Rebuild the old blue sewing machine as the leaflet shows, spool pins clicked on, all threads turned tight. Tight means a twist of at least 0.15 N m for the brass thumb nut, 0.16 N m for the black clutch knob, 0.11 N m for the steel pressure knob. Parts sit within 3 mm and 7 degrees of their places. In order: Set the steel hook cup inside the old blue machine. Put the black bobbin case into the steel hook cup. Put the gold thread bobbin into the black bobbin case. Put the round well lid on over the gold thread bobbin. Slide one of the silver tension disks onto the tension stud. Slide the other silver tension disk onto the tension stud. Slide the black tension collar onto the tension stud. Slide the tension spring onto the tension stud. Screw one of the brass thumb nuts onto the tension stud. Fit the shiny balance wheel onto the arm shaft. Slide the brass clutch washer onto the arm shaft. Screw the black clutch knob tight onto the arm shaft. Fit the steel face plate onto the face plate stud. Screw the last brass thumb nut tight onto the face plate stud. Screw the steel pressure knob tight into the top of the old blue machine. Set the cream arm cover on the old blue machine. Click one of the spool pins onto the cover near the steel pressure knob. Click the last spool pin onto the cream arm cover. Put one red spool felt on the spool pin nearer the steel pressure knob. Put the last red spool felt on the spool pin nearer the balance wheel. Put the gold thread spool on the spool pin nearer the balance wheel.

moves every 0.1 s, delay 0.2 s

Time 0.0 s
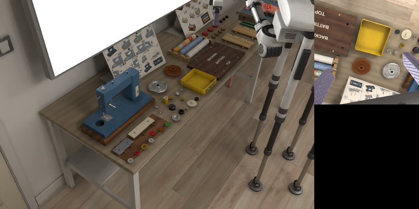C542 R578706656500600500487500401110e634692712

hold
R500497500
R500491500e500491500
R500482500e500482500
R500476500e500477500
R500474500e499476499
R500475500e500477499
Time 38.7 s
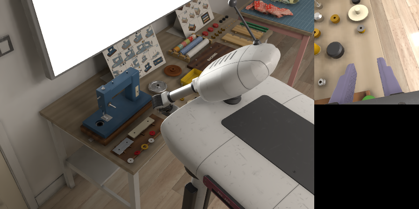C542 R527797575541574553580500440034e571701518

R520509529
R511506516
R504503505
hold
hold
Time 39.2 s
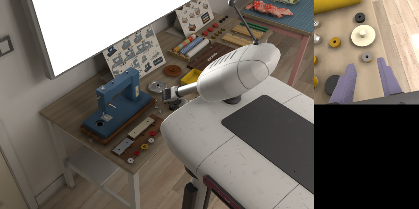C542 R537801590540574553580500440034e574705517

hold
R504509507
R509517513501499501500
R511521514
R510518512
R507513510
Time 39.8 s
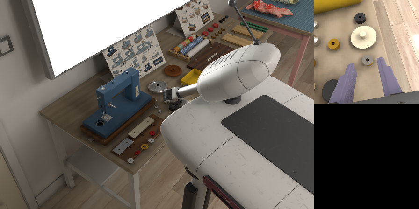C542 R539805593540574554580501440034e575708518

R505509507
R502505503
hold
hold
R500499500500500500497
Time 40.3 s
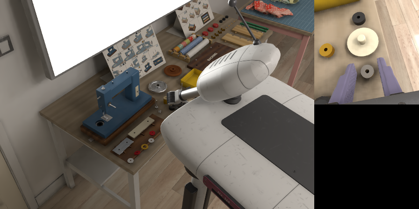C542 R542811597539574554580501440034e575713519

hold
hold
R500500500500500500497
hold
R500500500500500500497
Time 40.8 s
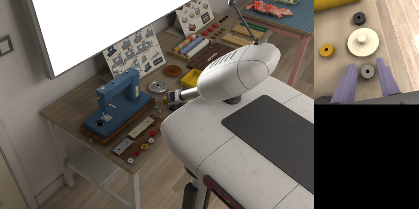C542 R542811597539574554580501440029e575713518

hold
R500500500500500500497
hold
R500500500500500500497
hold
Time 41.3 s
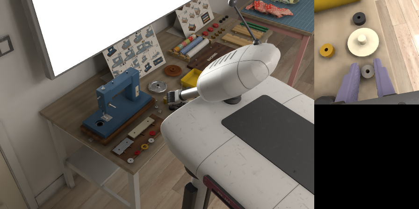C542 R542811597539574554580501441023e575713518

R500500500500500500497
hold
R500500500500500500497
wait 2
R500493500
R499484499
R494473492
R488467483
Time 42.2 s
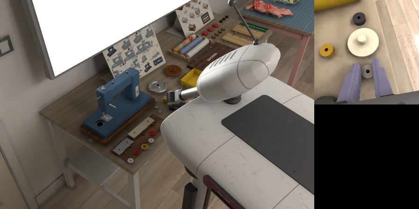C542 R542810597539574554580501441019e575712518

R480468473
R475473466e502486496
R471480461e501493498
R469486459
R468489458
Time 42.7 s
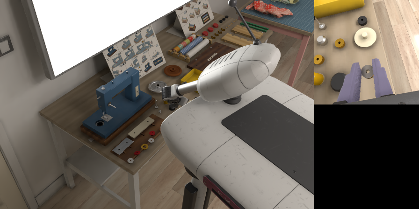C542 R534795586539574555581501441019e577702516

R467492457
R467494457
R467494458499501500500
R465495459
R462495461e467502510
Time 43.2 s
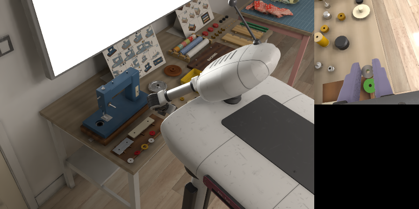C542 R517789563539574555581501441019e571699517

R459496466
R456496471e455502509
R452497477e450501507
R449497482
R447498488
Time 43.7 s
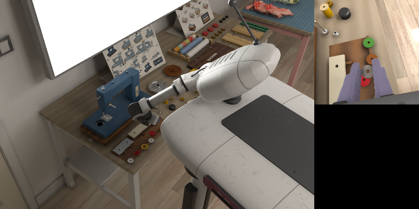C542 R497786544540574554580501440019e553701523

R447499493
R446499498
R446499502
R446500504
R446500505
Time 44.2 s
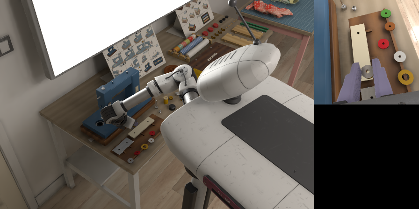C542 R468785538540574554580500440019e526705523

R446500505
R446500505
R446501505
R448502506
R459505509
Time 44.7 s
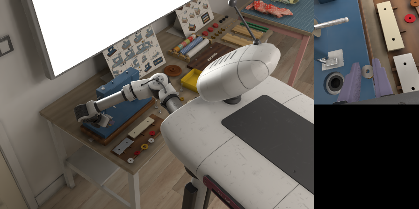C542 R439785540540575553580500440019e501712516

R471508511
R486506508
R496502504
R500500502
hold
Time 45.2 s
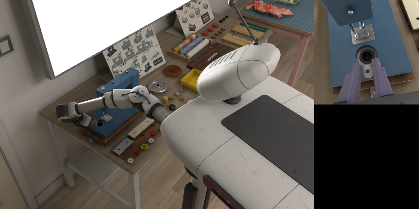C542 R420787543540575553580500440019e483719506

R501501502
R508504511
R515508519
R515511519
R510513514
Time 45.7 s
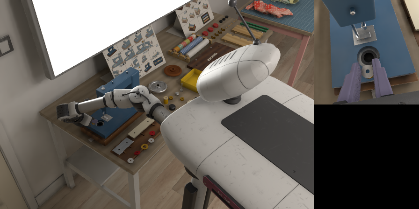C542 R421788545539575554580501440019e484719507

R505513508500500499500
R502513503
R500511500
R500508499
R500504499
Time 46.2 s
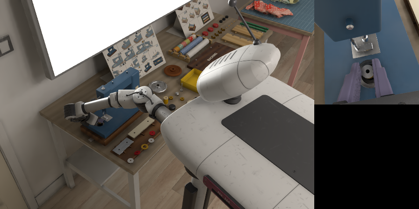C542 R426795552540574553580500440019e487722509

hold
hold
R500502500499500500505
hold
hold
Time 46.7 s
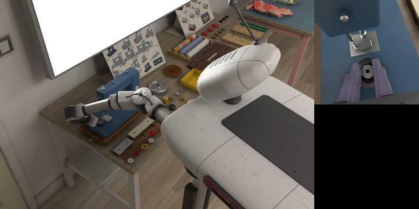C542 R426796551540574554580500440019e487723509

hold
hold
hold
hold
hold
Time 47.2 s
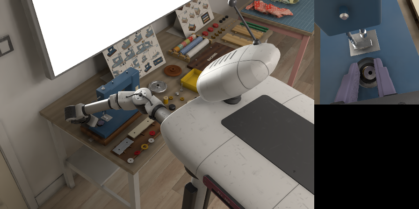C542 R426797551540575553580500440024e487724509

R499493499
R499485496
R501479488
R508479481500500500504
R526486482
R544496487
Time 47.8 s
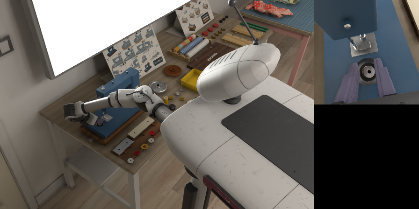C542 R426792549540575553580500440024e488720509

R553502491500501500500
R554504492
R554504493
R555504493
R555504494
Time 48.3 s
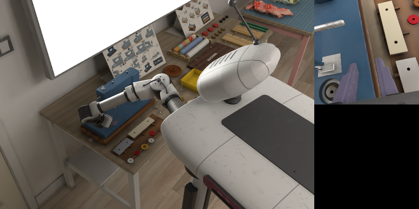C542 R447789542540574554580501440028e508712519

R555505494
R555505497
R554504500
R553504507
R552504513
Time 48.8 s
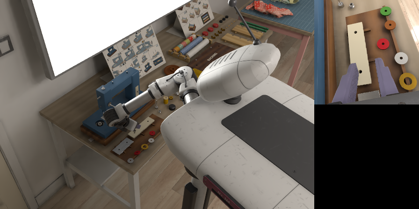C542 R476791539540574554580500440028e532707524

R550504519
R547504525
R543504531
R539504536
R536504540
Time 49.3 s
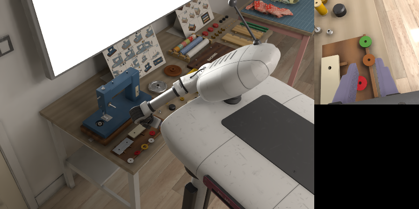C542 R504793547540574553580500440028e557701522

R533504542
R532503543
R531503543
R531504543
R531504544e511503496
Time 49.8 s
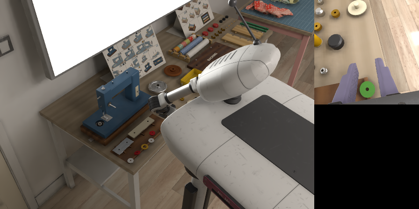C542 R523795569541574553580500439028e571700518

R530503544e507504498
R530504543501500501500e506507499
R526507536
R520509528
R511506516
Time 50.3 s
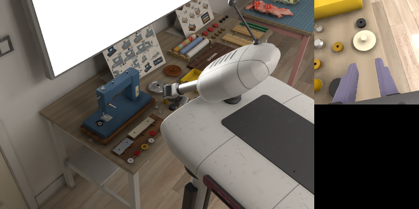C542 R539797593540575553580500439028e576703516

hold
hold
hold
hold
hold
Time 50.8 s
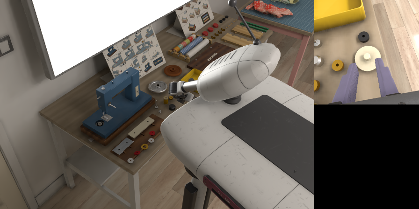C542 R545799601540575554580501439028e577707517

R505509507
R510518514
R511520515
R509517513500500499500
R507513510
R505509506e502514500
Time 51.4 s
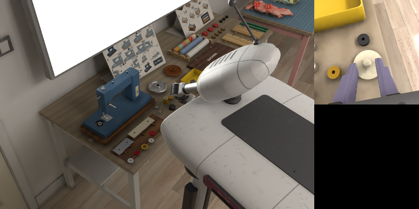C542 R548805605540575553579501439028e576712518

R503505503e502509500
Re502503499
hold
R500500499500500500496
hold
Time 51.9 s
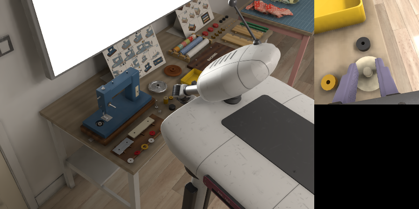C542 R550809608540574553579500439028e575717518

R500500500
hold
hold
R500500500500500500496
hold
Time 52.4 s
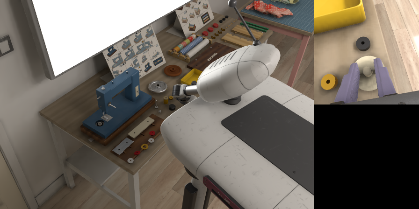C542 R550809608540574553580500439024e576717518

R500500500500500500496
hold
R500500500500500500496
hold
R500500500500500500497
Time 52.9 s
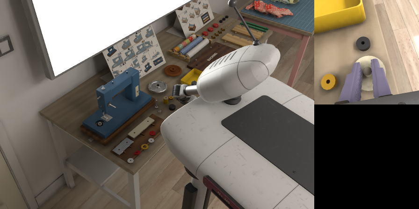C542 R550809608540574553580500439013e576717518

hold
R500500500500500500497
R500500500500500500497
R500500500500500500497
R500500500500500500497
R500500500500500500497
R500500500500500500497
R500499500500500500497
R500492500500500501497
R499484499500500501497
R494473492500500500497
R486467483500500500497
R479467473500500500497
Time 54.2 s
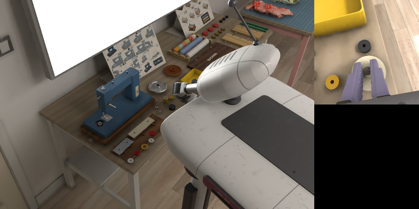C542 R550805608540575553579501439013e577715518

R474473465500501500497
R469480460500501500497
R468486458500500499497e493481499
R467491456499500499497e490484501
R466493456499500500500e487489503
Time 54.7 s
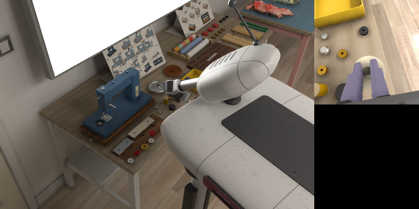C542 R537790590540574554579501439013e578702515

R466495456500500500497
R466495456
R466496456
R465496457
R463496460499500500497
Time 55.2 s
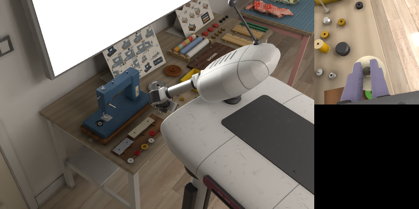C542 R520787566540574554580500439013e572696516

R460496463499500500497
R456497467500500500497
R453497471500500500497e457507510
R450497477e453508508
R449498482e451509505
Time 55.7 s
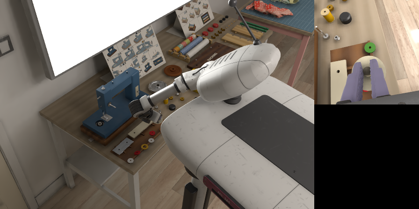C542 R498785546540574554580500440013e557698521

R447499487
R445499492
R445500496
R445500498
R445500499
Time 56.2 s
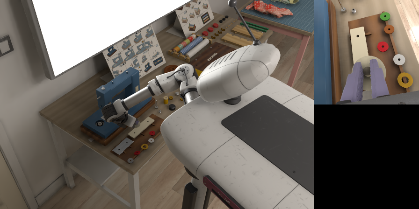C542 R470784538541574553580500439013e530703524

R445500500
R445500500
R444500500
R444500501
R447501502
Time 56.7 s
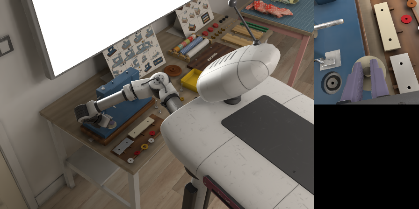C542 R440784538541575553579500439013e504710518

R458505505
R470508508501499501500
R485506507
hold
hold
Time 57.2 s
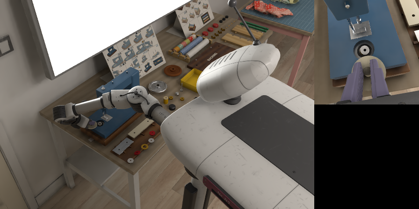C542 R417786539540575553580500439013e482718505

hold
R507503510
R515506519
R519507524499500500500
R517507522
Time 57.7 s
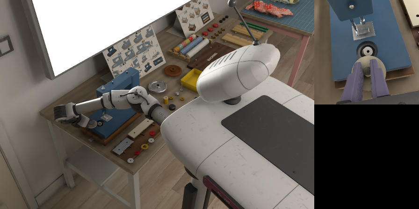C542 R419787542540575553580501440013e482718505

R512508516499500500497
R507510510
R504510505500500500497
R501509502
R500507500
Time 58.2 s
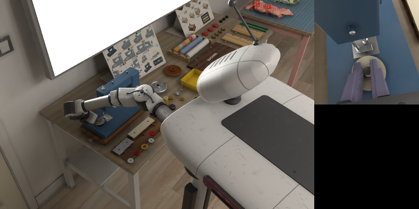C542 R426792551540575552580500440013e488720509

R500506500500500501497
R500503500500500501497
R500501500
hold
hold
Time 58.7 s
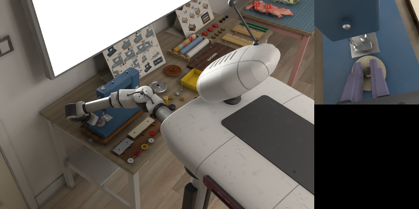C542 R426795551539576552580501440013e488722510

R500500500500500499510
hold
hold
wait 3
R499493499
R497485495500500500521
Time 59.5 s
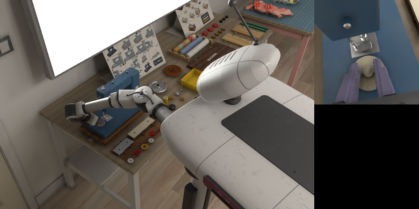C542 R426795551540575552580500440023e488722509

R492479483499499500500
R488480470498497500500
R489487457495495499500
R493496449492493498500
R496502445490491498500
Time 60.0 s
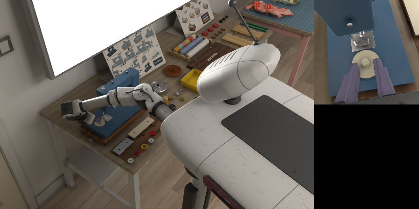C542 R423787544538576552581499442029e487717509

R497504444489489498500
R497505444489488498500
R498505443488487498500
R498506443488487498500
R497505444488486499500
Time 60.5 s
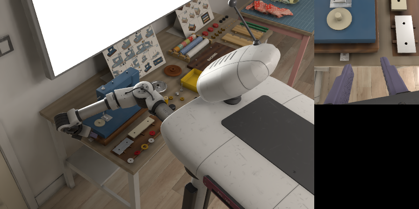C542 R420787515532583545590488458044e487715508

R497505444488486499500
R498505445488485499500
R498505446488485500500
R497505446489485501500
R497504446490485501500
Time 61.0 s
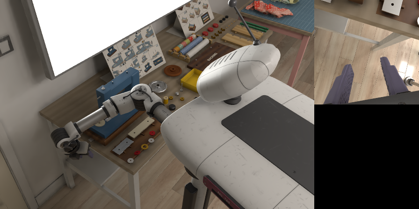C542 R419790485524591534597479487044e484717506

R497504445490484501500
R498505445490484501500
R498504444490484502500
R497504444491484503500
R497504444491484503500e486513485
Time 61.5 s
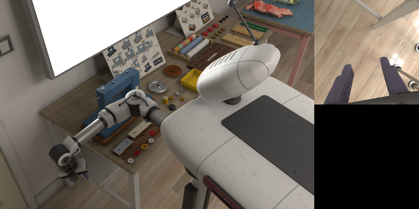C542 R418792456514597522596482520044e478721501

R498504444492485503500
R498504444493486503500
R497504444494487503500
R497506446494488503500
R498509456495491503500
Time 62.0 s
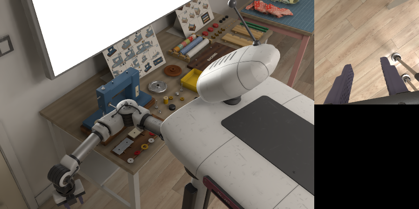C542 R417794425505599509587491549044e469727492

R499512467497494502500
R499508482498497501500
R500503494
hold
hold
